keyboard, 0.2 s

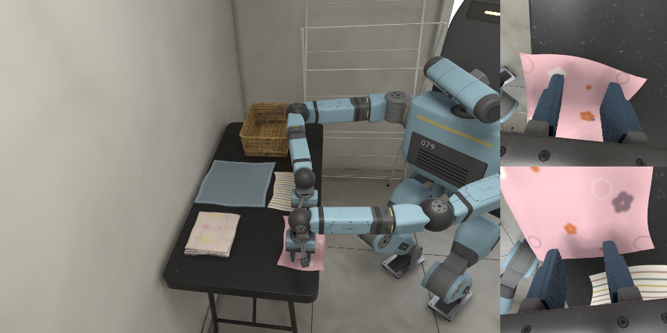R 122 986 987, 0 100 0, -98 0 17, 39. L 85 987 785, 0 100 0, -99 0 17, 40. Camera 1783, -5 60 80, 100 9 0

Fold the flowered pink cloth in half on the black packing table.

R> d1 f15 w6 L> d1 f15 w10
